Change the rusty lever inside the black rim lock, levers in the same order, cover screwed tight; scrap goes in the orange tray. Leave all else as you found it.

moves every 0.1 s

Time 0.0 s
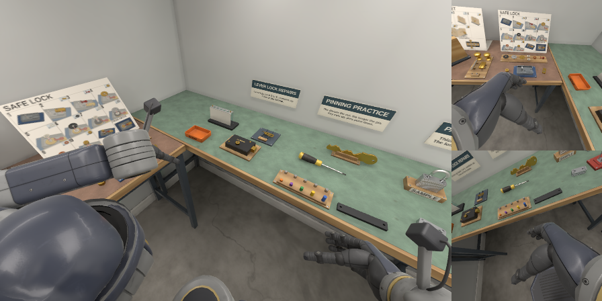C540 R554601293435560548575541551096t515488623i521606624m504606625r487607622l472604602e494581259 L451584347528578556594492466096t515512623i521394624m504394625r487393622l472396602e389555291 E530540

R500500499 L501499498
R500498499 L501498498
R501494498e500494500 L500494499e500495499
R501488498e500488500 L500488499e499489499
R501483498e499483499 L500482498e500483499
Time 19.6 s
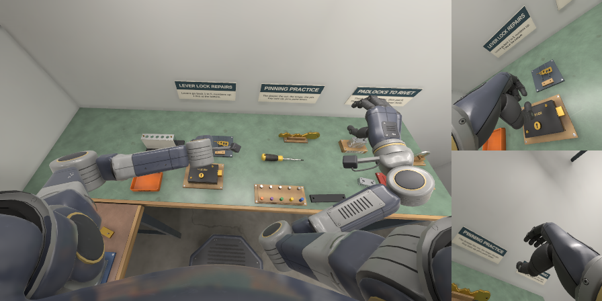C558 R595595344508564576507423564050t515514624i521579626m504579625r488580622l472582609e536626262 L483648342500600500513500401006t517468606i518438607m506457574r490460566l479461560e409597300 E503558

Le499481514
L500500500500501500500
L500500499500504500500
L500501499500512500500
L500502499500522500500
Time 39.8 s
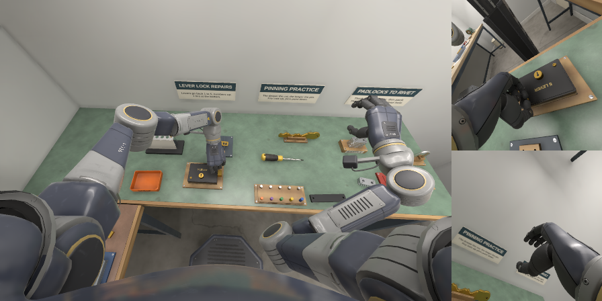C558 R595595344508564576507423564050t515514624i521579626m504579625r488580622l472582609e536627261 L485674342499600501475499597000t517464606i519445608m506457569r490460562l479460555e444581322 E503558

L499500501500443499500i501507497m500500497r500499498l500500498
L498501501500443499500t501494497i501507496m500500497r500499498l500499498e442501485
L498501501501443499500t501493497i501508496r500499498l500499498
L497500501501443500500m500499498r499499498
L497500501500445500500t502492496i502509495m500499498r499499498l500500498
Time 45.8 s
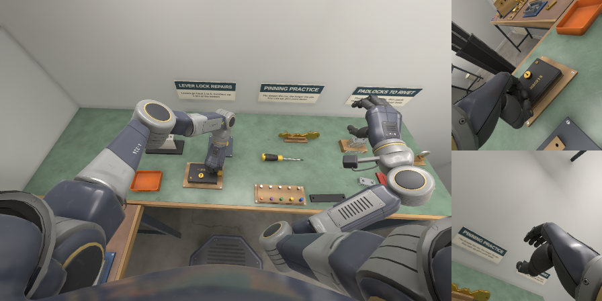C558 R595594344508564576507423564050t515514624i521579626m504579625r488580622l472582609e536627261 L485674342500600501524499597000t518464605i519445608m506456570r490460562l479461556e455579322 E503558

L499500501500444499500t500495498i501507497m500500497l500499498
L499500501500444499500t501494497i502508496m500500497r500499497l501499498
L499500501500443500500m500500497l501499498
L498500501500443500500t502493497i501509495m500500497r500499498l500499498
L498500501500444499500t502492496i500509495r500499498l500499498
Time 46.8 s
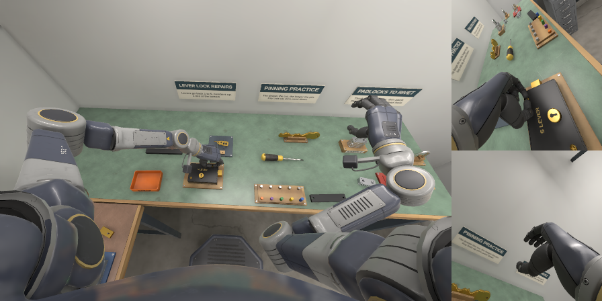C558 R595594344508564576507423564050t515514624i521579626m504579625r488580622l472582609e537627261 L485674343499600500402500480000t518464606i519445608m507455563r490458556l478458551e408574312 E503558

L498500499500479499500
L498500498500487500500
L498500498500489500500
L498501498500489500500
L499500498500489500500
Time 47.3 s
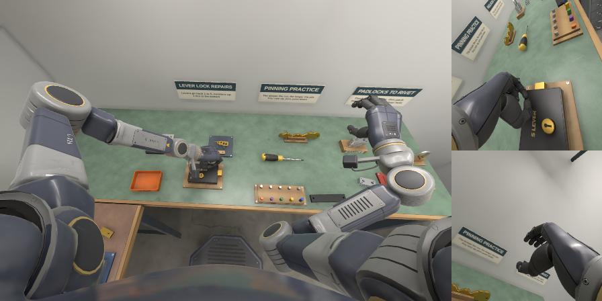C558 R595594344508564576507423564050t515514624i521579626m504579625r488580622l472582609e536627261 L485674343501600500410501456000t518464606i519445608m507455563r490458556l478458551e413564317 E503558

L499500498500490500500e516490509
L499500498500490500500e508497504
L498500498500489501500e504499502
L498500498500489501500
L499500499500478500500e505503502
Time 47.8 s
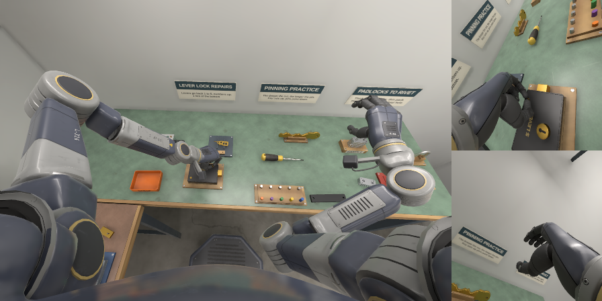C558 R595594344508564576507423564050t515514624i521579626m504579625r488580622l472582609e537627261 L484674343500600500422500437000t518464606i519445608m507455563r490458556l478458551e418560320 E503558

Re498498504 L499500499501461499500e498519497
L499500498501450500500e486545486
L498500497499445500500e486563477
L498501497499444500500
L499501497500444500500e523551489
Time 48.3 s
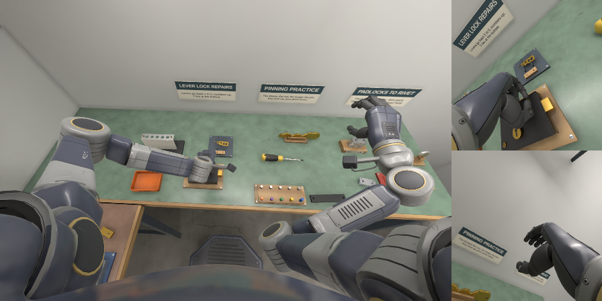C558 R595595344508564576507423564050t515514624i521579626m504579625r488580622l472582609e536626261 L484674342500600500507500400000t518464606i519445608m507455563r490458556l478458551e416583313 E503558

L500500497500443500500
L500500497500443499500e539538493
L501501498501443499500t500496498i501505497
L501501498501443500500t501500500i500501500e543523494
L501501498501469500500t501502500i500498500
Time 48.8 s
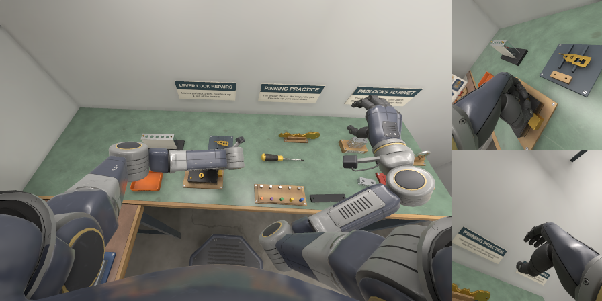C558 R595594344508564576507423564050t515514624i521579626m504579625r488580622l472582609e536627262 L484674342500600500588500453000t518464606i519445608m507455563r490458556l478458551e435601309 E503558

L500501499501514500500t500503500i499497500
L499500500500545500500t500505501i500496500e468484504
L499499501501555500500t500502500i500496500e461473507
L499499501501556499500i500496500m500500501r500500501l500500501e461467507
L500499500500556500500i499497500m500501505r500500503l500502503e463461507
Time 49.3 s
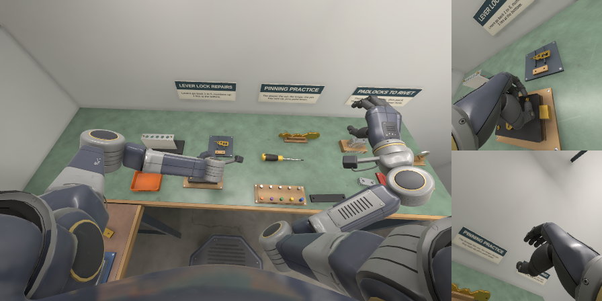C558 R595594344508564576507423564050t515514624i521579626m504579625r488580622l472582609e537626261 L484674342500600501523501403006t518468606i518439608m507455563r490458557l478458552e422592311 E503558

L500499500500556500500t499500500m500501506r500501503l501503504
L500500500499555500500m500500506r500502506l500501504e470463500
L501499501500555500500m500500506r500501505l500500502
L501498501500556499500m500500505l500500502
L501498501500556499500m500500502r500500502
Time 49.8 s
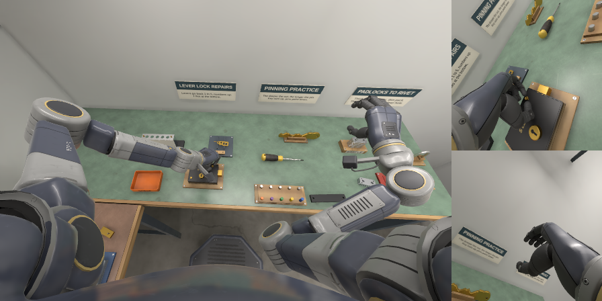C558 R595595344508564576507423564050t515514624i521579626m504579625r488580622l472582609e537627261 L484675342499600500427500432006t517468606i518438608m507456573r490459564l478460557e410571314 E503558

L503498502500556499500m500500502r500500502l501500502
L503498502500556499500e525483515
L504498501500556499500r500500502e520502509
L503499499500556500500l500500501e514521503
L502499498500556501500e515534500
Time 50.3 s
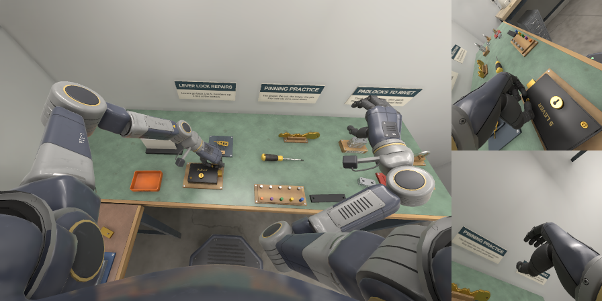C558 R595595344508564576507423564050t515514624i521579626m504579625r488580622l472582609e536627261 L485674343501600502405500531006t517468606i518438608m507456574r490459566l478460559e419566320 E503558

L499500498499555501500l500501501e529533503
L498500497499555501500
L501499497500555501500
L502499497500556501500l501500500e555514505
L502499497499556501500
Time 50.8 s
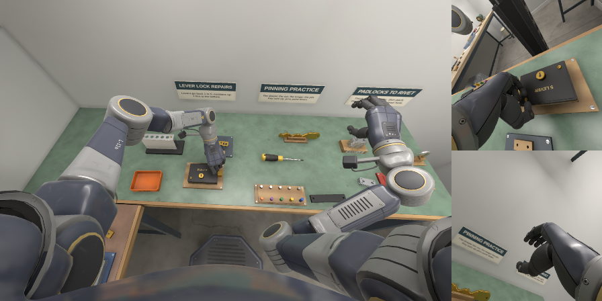C558 R595595344508564576507423564050t515514624i521579626m504579625r488580622l472582609e536627261 L485675342500600501479499598006t517468606i518438608m507456574r490460566l479461559e441577323 E503558

L501499497499556501500
L501499497500556500500t500496501i501505500e540502497
L500499496500556500500
L499499497500543501500t500496500i501505500e516499498
L499499499500521501500t500499500i500505500
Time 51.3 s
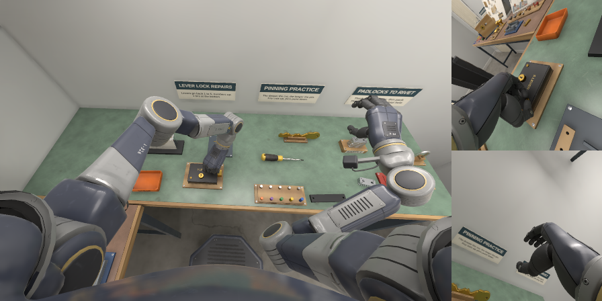C558 R595594344508564576507423564050t515514624i521579626m504579625r488580622l472582609e536627261 L485674341500600500564500577000t518464607i519443608m507456574r490459566l479461559e459577322 E503558

L500500499500505500500t500503500i500505500
Lt500503500i500501500
Lt501499498i501503498m500500499r500500499
L500500499501487500500t501497498m500500497r500500497l500500498
L500500500501465500500t500496499i500504498
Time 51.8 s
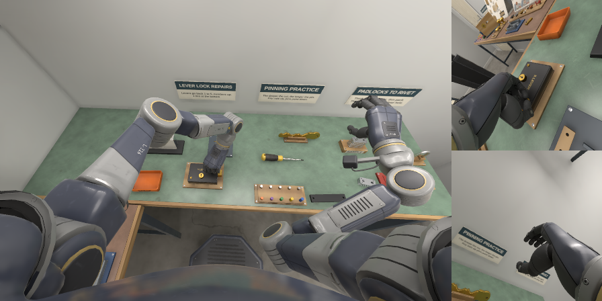C558 R595594344508564576507423564050t515514624i521579626m504579625r488580622l472582609e536627261 L485674341499600501554500584000t518464605i519445608m507456572r490460565l479461558e458578322 E503558

L500500501500449499500t500497499i500504498m500500497r500500497l500500497
L500500501500444499500t500496499i501505498m500500497r500500497
L500500501500443499500i501506497m500500497l501499498
L499500501500443500500t501495498m500500497r500499498l501499498
L499500501500443500500i501507496m500500497r500499498
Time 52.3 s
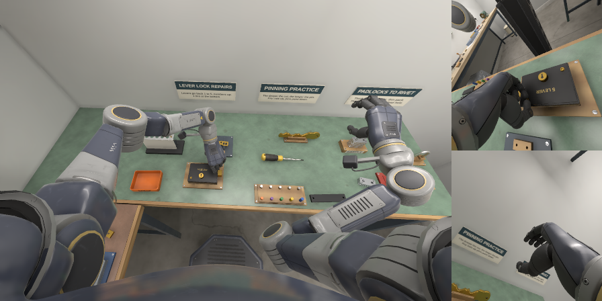C558 R595594344508564576507423564050t515514624i521579626m504579625r488580622l472582609e536627261 L485674342499600500455500589000t517464606i519445608m507456568r490459561l479460555e438581321 E503558

L499501501501443500500t501494497r500499498l500499498
L498500501501443499500i501508496m500500498r500499498
L498500501501443499500t501493497i502509496m500499498r500499498l500499498e450494480
L497500501500445499500
L497500500500448499500t501492496i502509495m500499498r500499498
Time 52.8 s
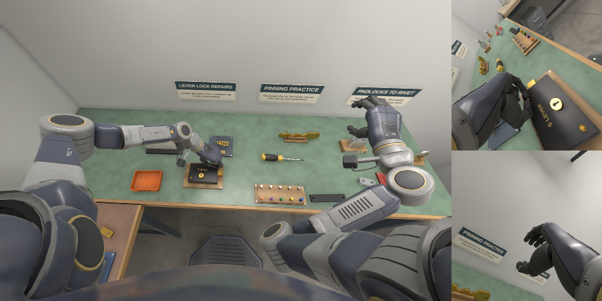C558 R595594344508564576507423564050t515514624i521579626m504579625r488580622l472582609e537627261 L485674343500600500400500506000t517464606i520445608m507455565r490458558l478458552e410579312 E503558

L497501499500455500500
L497500499500470500500
L498500499500482500500
L498501499500487500500
L498500498500489500500
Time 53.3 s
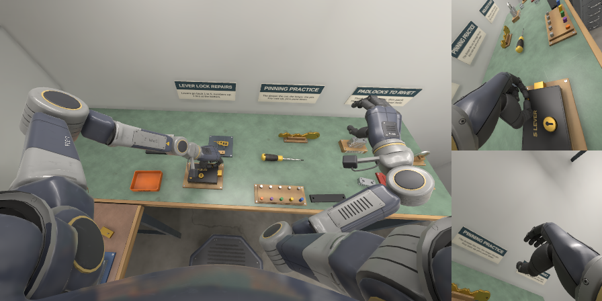C558 R595595344508564576507423564050t515514624i521579626m504579625r488580622l472582609e536627261 L485674343500600500408500462000t517464606i520445608m507455563r490457557l478458552e411566316 E503558

L498500498500489500500
L499500498500489500500
L498500499500489500500e509494505
Re498499504 L498500499500489500500
L498500499500489500500e500501500
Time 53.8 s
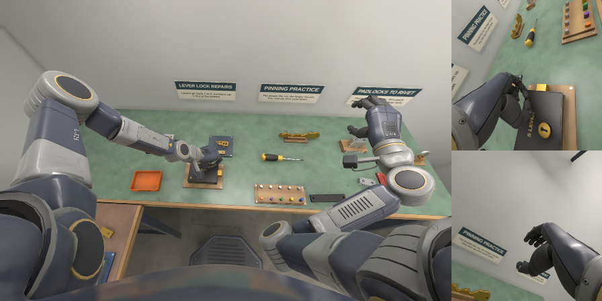C558 R595594344508564576507423564050t515514624i521579626m504579625r488580622l472582609e536627261 L485674343500600500417500444000t517464606i520445608m507455563r490457557l478458552e418560320 E503558

L498500499500487500500t503492496m500500499r500500499l500500499
L499500499501472499500e502509500
L499500499501455500500e492528493
L499501498500447500500e483555481
L498501497499445500500e493564478
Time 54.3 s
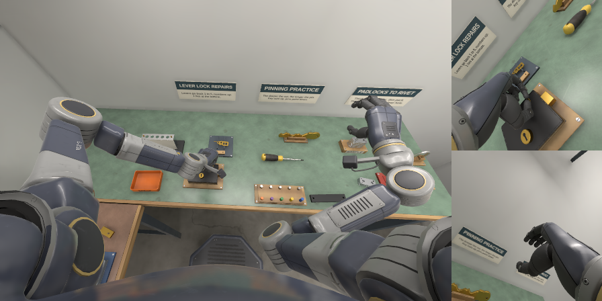C558 R595595344508564576507423564050t515514624i521579626m504579625r488580622l472582609e536626262 L484674343500600501474501403000t518464606i520446608m507455562r490457556l478458551e415572316 E503558

L499501497499444500500
L500501497500443500500e529548491
L500501497500443500500
L501501497500444500500t501493496i500507496e540535493
L501501497501444500500t501497499i500503499
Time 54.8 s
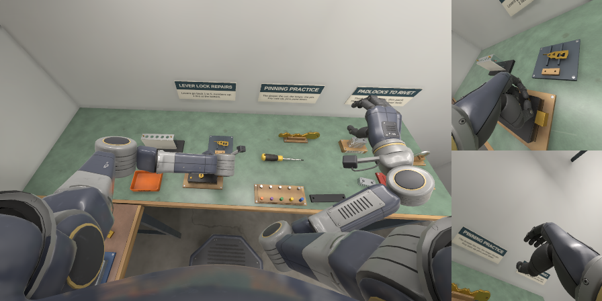C558 R595595344508564576507423564050t515514624i521579626m504579625r488580622l472582609e536626262 L484674342500600500571500429000t518464606i519446608m507455562r490457556l478458551e428597310 E503558

L501501497501448500500t500501500i500499500e539520495
L501501498501485500500t500502500i500498500
L500501500501529500500t500504500i500496500e480490503
L499500501501551499500t500505501i500496500
L499499500500556500500t500502500e460471506
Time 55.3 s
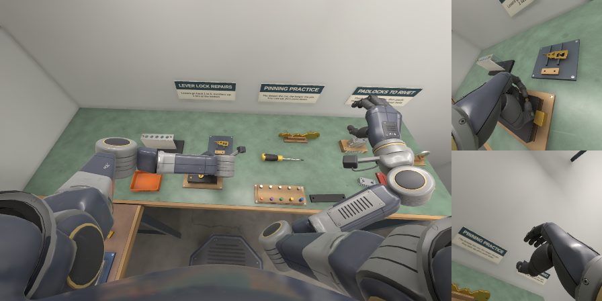C558 R595594344508564576507423564050t515514624i521579626m504579625r488580622l472582609e536627262 L484674342500600500554500416006t518469606i520441608m507455562r490457556l478458551e428598310 E503558

L499499500500556500500i500496500m500501505r500501502l500501504e462462508
L500499501500556500500i499497500m500502507r500502506l500501503
L501499500500556500500m499501508r500500505l501502506
L501499500500555500500m499500506r500501503l500501503
L501499501500555499500i499500500m500500504r500500502l500500503
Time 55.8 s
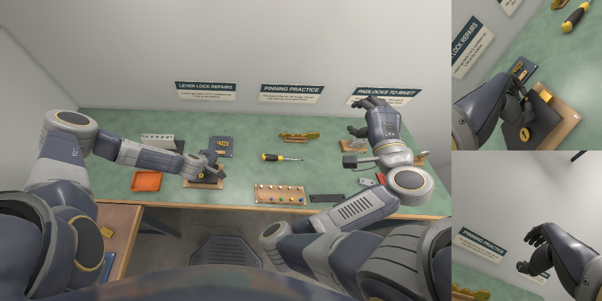C558 R595595344508564576507423564050t515514624i521579626m504579625r488580622l472582609e536627261 L484675342499600500454500411006t518468606i519438608m506456572r490459562l478460557e411577313 E503558

L501498502500556499500m500500503r500500502l500500502
L501498502500556499500r500500502
L503498501500556499500r500500502
L503498501500556500500l501500501e524490513
L504498500500556500500r500500502e518510507
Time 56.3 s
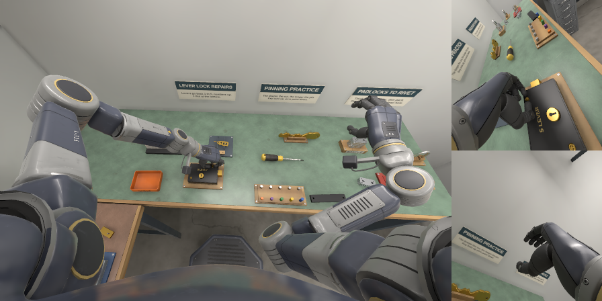C558 R595595344508564576507423564050t515514624i521579626m504579625r488580622l472582609e536626261 L485674343500600501400500497006t518468606i518438608m506457574r490459565l479461559e417562319 E503558

L503499499499555500500r500501501e513527501
L501499498499555500500e520535501
L498500498500555501500e535529506
L499500497500556501500
L502499497499556501500e556515507
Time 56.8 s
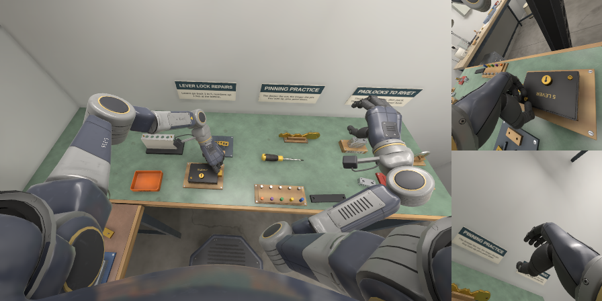C558 R595595344508564576507423564050t515514624i521579626m504579625r488580622l472582609e537627261 L485674342500600501448499585006t518468606i518438608m506457574r490460566l479461559e432574322 E503558

L503499497499556501500
L502499496500556501500
L501499496500556500500t499497500i500503500e544506497
L500499497500556500500t500495500i501505500e535503497
L499500497500553501500e526499498
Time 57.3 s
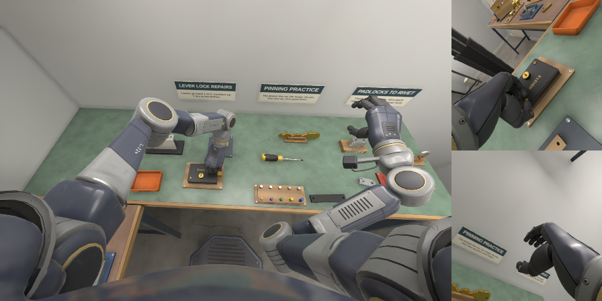C558 R595595344508564576507423564050t515514624i521579626m504579625r488580622l472582609e536627261 L485674342500600501548499588001t518465606i519441608m506457574r490460566l479461559e456578322 E503558

L500499498500535501500i500505500
Lt500502500i500505500
L500500499500502500500t499504500i500505500
L499500499t500501500i501501499
Lt500497498i501503497m500500498r500500498l500500499
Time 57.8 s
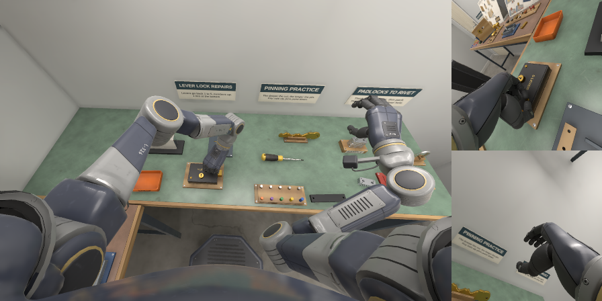C558 R595594344508564576507423564050t515514624i521579626m504579625r488580622l472582609e537627261 L485674341500600500566500576000t518466606i519445608m506457574r490460566l479461559e460577322 E503558

L500500499500498500500t501495498i501504497m500500497r500500497l500500497
L501499499500480500500t501495498i501505497m500500497
L501499500501458499500t501495498i501506497m500500497r500500497l500500498
L500500500501447499500t500495498i501507497m500500497r500500497l500500498
L499500501500444500500t501494497i501507496m500500497l500499498
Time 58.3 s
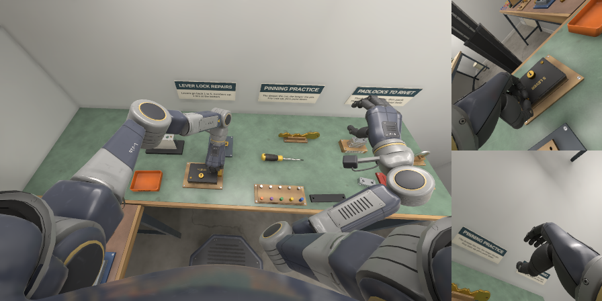C558 R595594344508564576507423564050t515514624i521579626m504579625r488580622l472582609e536627261 L485674342500600501510499600000t517464605i519445608m506456569r491460561l479460555e452579322 E503558

L499500501500444500500t501493497i501508496m500500497r500499497l500499498
L499500501500444499500m500500497l500499498
L498500501500443499500t501492496i501509495m500500497r499499498l500499498
L498500501500443500500
L498500501500443500500m500499498r500499498l500499498
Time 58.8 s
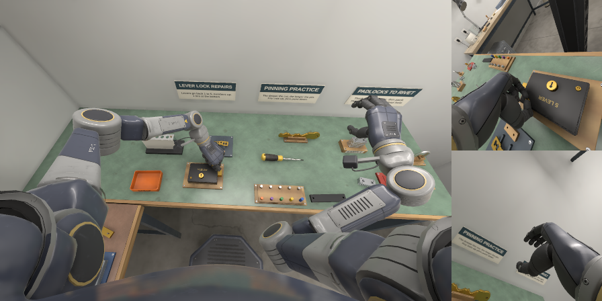C558 R595594344508564576507423564050t515514624i521579626m504579625r488580622l472582609e537627261 L485674342499600500418499558000t517464606i519445608m506456565r490459558l478459553e424580318 E503558

L498500501501443499500
L497500500501446499500
L497500500500449500500m500499499r499499499
L497500500500459500500
L498500499500474499500
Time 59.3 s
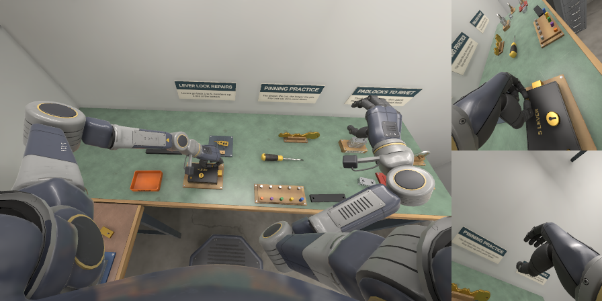C558 R595594344508564576507423564050t515514624i521579626m504579625r488580622l472582609e537627261 L485674343500600500403500474000t517464606i519445608m506455563r490458556l478458551e408571313 E503558

L498500499500485499500
L498500499500489500500
L498500499501489500500
L498500499501489500500
L499500499500489500500e515487509
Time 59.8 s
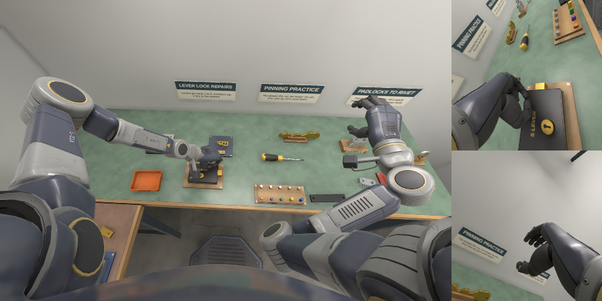C558 R595594344508564576507423564050t515514624i521579626m504579625r488580622l472582609e536627261 L485674343500600501411501454000t517464606i519445608m506455563r490458556l478458551e415562318 E503558

L498500499500489500500e509493505
L498500499500489500500e504498502
L498500499500489501500e502500501
L499500499500483500500
L499500499500467499500e501513499
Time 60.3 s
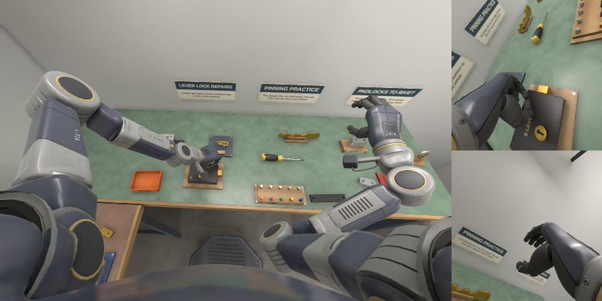C558 R595594344508564576507423564050t515514624i521579626m504579625r488580622l472582609e537627261 L485674343501600501429501430000t517464606i519445608m506455563r490458556l478458551e418560320 E503558

Re498498504 L499500499501452499500e490536490
L498500498500446500500e484560479
L498501497499445501500
L499501497499444500500
L499501497500444500500e531546491
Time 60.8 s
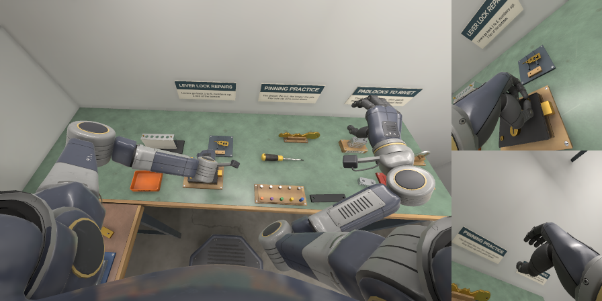C558 R595594344508564576507423564050t515514624i521579626m504579625r488580622l472582609e536626262 L484674342500600500522500402000t518464606i519445607m506455563r490458556l478458551e418586313 E503558

L500501497500444500500
L501500497500443500500t500494497i501506497e541533493
L501501497501443499500t500499499i500501499
L501501497501458500500t500501500i500499500
L500501498500500500500t501503500i500497500e502499501
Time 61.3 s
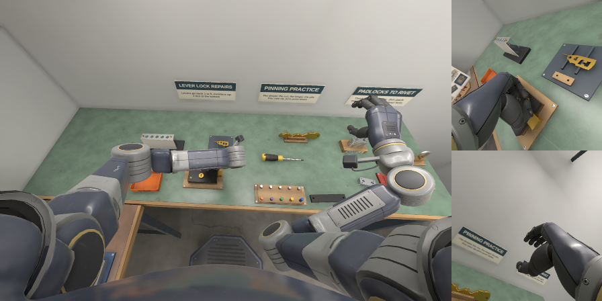C558 R595594344508564576507423564050t515514624i521579626m504579625r488580622l472582609e536626262 L484674341499600500588500453000t517465606i519444607m506455563r490458556l478458551e436602309 E503558

L500500500501538500500t500505502i499496500e474484506
L499499501501554500500t500503500i499496500
L499499501500556500500t500501500i499496500m500501502r500501502l500501501e460469506
L499499501500556500500m500502506r500501504l501502503e463462507
L500500500500555500500m500502507l501502506e467457507
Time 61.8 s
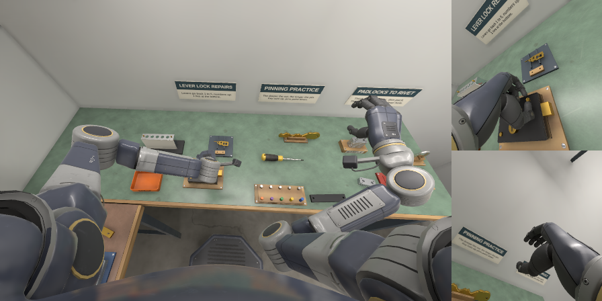C558 R595594344508564576507423564050t515514624i521579626m504579625r488580622l472582609e536626262 L484674342499600501509501400006t518468606i518439607m506456567r490459559l478460553e419588312 E503558

L501500500499555500500i500499500m500501507r500501506l500501504e469463501
L501499501500556500500m500500505l500500502
L501498501500556499500m500500502r500501505l500500502
L501498501500556499500m500499502r500500502
L503498502500556499500r500500502
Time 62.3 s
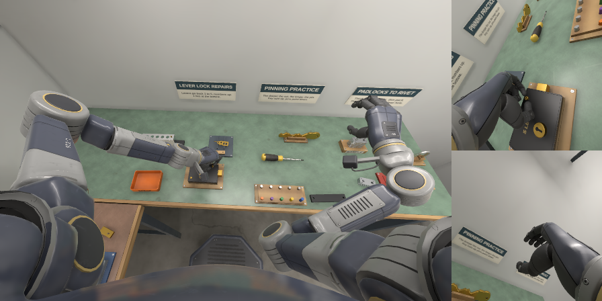C558 R595594344508564576507423564050t515514624i521579626m504579625r488580622l472582609e537626262 L484675342499600501418500443006t518468606i518438608m506457573r490460565l478460558e411567315 E503558

L503498502500556499500l501500501e523478515
L504497501500556499500m500500501e522495511
L503498499499556500500e516515505
L503499499499555500500l500501501e515531501
L500500499500555501500e524535502
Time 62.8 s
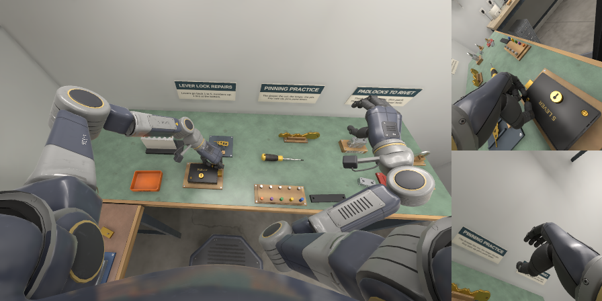C558 R595595344508564576507423564050t515514624i521579626m504579625r488580622l472582609e536627261 L485674343500600501410500544006t518468606i518438608m506457574r490460566l479461559e421568320 E503558

L499500498500555501500
L500500497499556501500
L502499497499556501500e556515506
L502499497500556501500
L501499496500556501500
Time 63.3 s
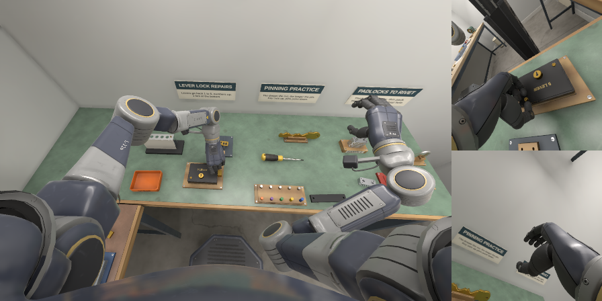C558 R595594344508564576507423564050t515514624i521579626m504579625r488580622l472582609e536627261 L485674342500600501494499600006t518468606i518438608m506457574r490460566l478461559e445577323 E503558

L501498496500556500500t500495500i501505500e543504498
L500499497500555500500e532501497
L499500497500548501500i500505500e522500498
L500499498500528501500i500505500
L500500498500509500500t500504500i500505500
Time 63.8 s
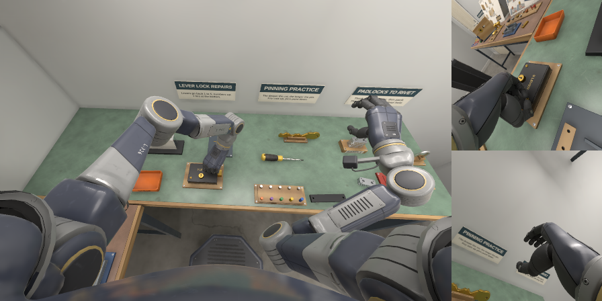C558 R595595344508564576507423564050t515514624i521579626m504579625r488580622l472582609e536627261 L485674341500600500565500576000t518464606i519444608m506457574r490460566l478461560e459577322 E503558

L499500499t500503500i500501500
Lt500498498i501503498m500500499r500500499l501500499
L500500500500492500500m500500497r500500497l501499498
L501500500500472500500t500496499i501504498
L501500500500453499500t500496499i500505498m500500497r500500497l500500498
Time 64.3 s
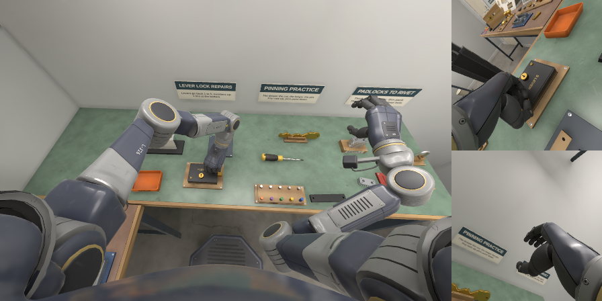C558 R595595344508564576507423564050t515514624i521579626m504579625r488580622l472582609e536627261 L485674342500600500542500591000t518464605i519444608m506456571r490460564l479460557e458578322 E503558

L500500500500445499500i501506497m500500497r500500497l500500498
L499500500500443500500t501496498m500500497r500500497l500500498
L499500501500443500500t501495498i501507496m500500497l501499498
L499500501500443500500t501494498m500500497r500499498l501499498
L498500501501443499500t501494497i501508495m500500497r500499498l500499498
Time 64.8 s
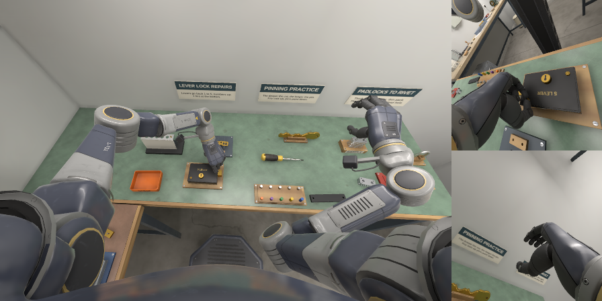C558 R595595344508564576507423564050t515514624i521579626m504579625r488580622l472582609e536627261 L485674342499600500442499582000t517464605i519444608m507456567r490459560l479460554e434581320 E503558

L498500501501443499500
L498500501500443499500t501493497i502509495m500499498r500499498l500499498
L498500500500444500500
L497500500500447500500
L497500499500451499500m500499499r500499498l500500499
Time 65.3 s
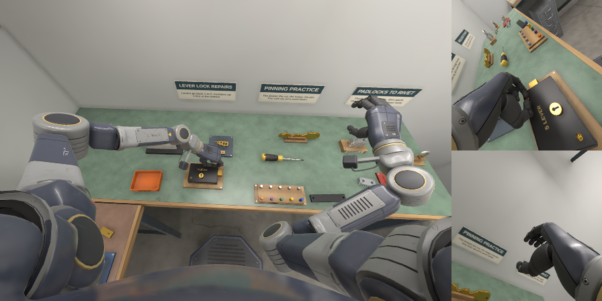C558 R595594344508564576507423564050t515514624i521579626m504579625r488580622l472582609e537627261 L485674343499600500400499494000t517463605i519444608m507455564r490458558l478458552e409577311 E503558

L498500499500465499500
L498500499500479499500
L498500498500487500500
L499500498500489500500
L499500498500489500500
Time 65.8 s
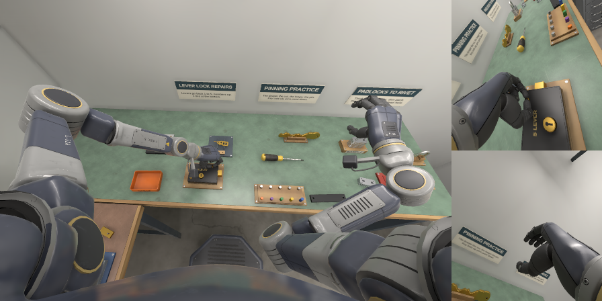C558 R595595344508564576507423564050t515514624i521579626m504579625r488580622l472582609e536627261 L485674343500600500409500459000t517463606i519444608m507454563r490458556l478459551e412565316 E503558

L499500498500489500500
L499500499500489500500e512491507
L499500499500489500500e504499502
L499500498500489500500
L499500498500489500500t502494497m500500499r500499499e505501502
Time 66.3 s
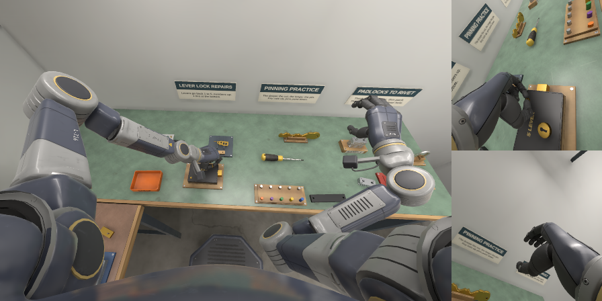C558 R595594344508564576507423564050t515514624i521579626m504579625r488580622l472582609e537627261 L485674343500600500419500441000t517463606i519444608m507454563r490458556l478459551e418560320 E503558

Re498498504 L499500499500476500500t502495497i501508495e504505501
L499500499501459499500t501494497i501509495e498520497
L499500498500449500500t501492496i501509494e486547485
L499500497499445500500e487563478
L499501497499444500500
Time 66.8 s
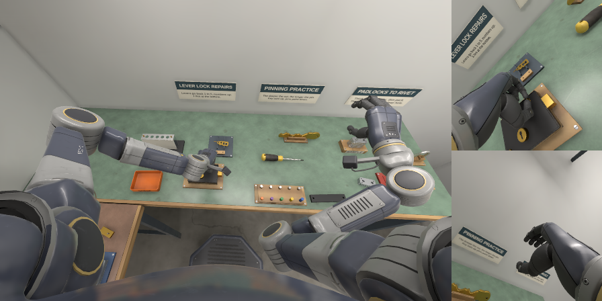C558 R595595344508564576507423564050t515514624i521579626m504579625r488580622l472582609e536626261 L484674343500600500488500401000t518464606i519445608m507455562r490457556l478459551e415577315 E503558

L499501497500444500500e524551489
L500501497500443500500e534543492
L501500497501443499500i502508495
L501500498501443499500t500496499i501504498e541530493
L501501498501444500500t500501500i499500500
